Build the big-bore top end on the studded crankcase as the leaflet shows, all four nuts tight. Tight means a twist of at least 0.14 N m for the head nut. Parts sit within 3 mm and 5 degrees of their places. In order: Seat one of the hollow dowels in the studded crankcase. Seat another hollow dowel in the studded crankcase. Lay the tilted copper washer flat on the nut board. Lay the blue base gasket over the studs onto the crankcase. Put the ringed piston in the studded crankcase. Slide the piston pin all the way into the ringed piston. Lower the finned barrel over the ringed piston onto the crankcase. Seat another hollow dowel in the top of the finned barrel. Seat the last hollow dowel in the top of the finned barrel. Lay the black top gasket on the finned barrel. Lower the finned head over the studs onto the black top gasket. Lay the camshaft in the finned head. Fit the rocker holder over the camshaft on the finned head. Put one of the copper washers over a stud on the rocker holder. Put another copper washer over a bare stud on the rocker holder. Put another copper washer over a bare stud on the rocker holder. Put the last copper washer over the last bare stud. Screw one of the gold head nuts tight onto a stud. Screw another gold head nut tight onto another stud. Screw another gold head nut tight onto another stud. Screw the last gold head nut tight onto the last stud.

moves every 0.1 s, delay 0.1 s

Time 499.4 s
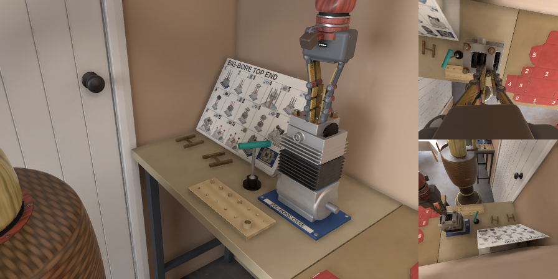C526 R562571424500600500564500423012e480453378

R496498499500558501500
R496498499500557500500
R496498499500557500500
R496498500500558501500
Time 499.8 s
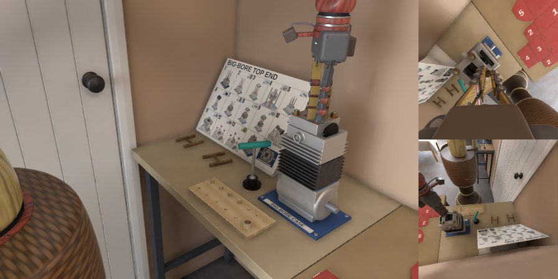C526 R562571424500600500482500402012e480453378

R496498500500558501500
R497498501500558500500
R498498501500558500500
R498498501500558500500
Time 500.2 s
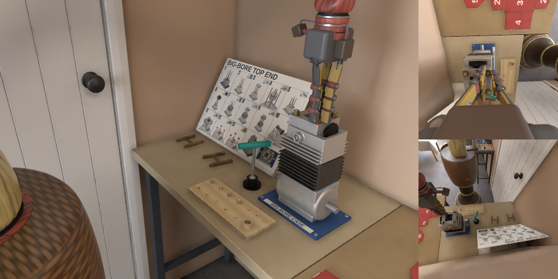C526 R562571424500600499413499450012e480453378

R498498500500558500500
R497498500501554500510
R498498500501535500507
R498498499500513500500
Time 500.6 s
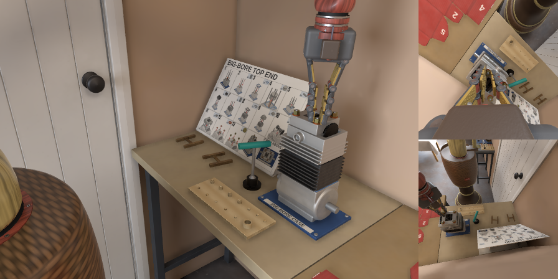C526 R562571424499600500405499530012e480453378

hold
hold
hold
R498499498
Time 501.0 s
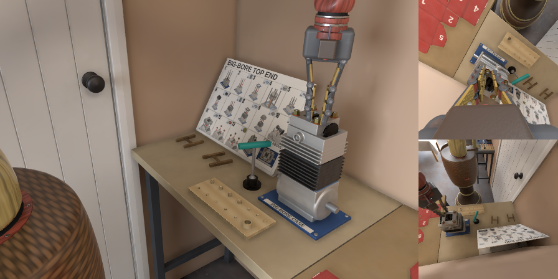C526 R561571425500600500405499532018e480453378

hold
hold
R498491499499497500500
R497484500499491500503
R495484503500475500500
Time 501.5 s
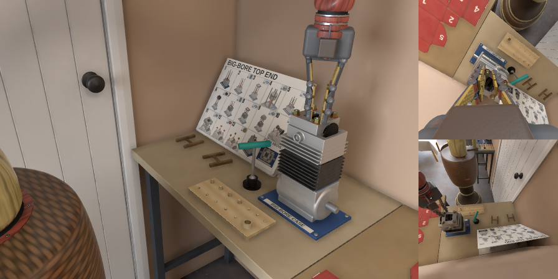C526 R561570425499600500404499529019e479453378

R492493507500460500500
R492498510500453500500
R493499511500451500500
R493498510500450500500
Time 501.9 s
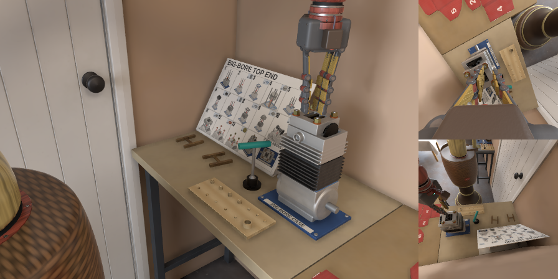C526 R559567428499600500404499471022e478452379

R492498509500450500500
R491497509501450500500
R491498509501450500500
R492498509500451499500
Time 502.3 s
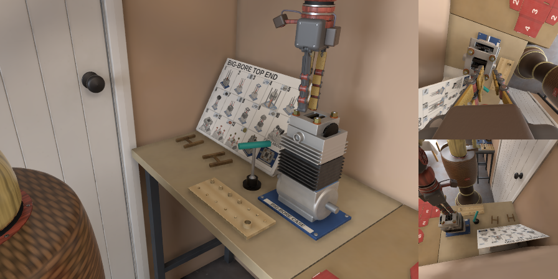C526 R556567432499600500451500413022e476451381

R492499509500452499500
R493499507500459500500
R495501505500469500500
R497507503500483500500
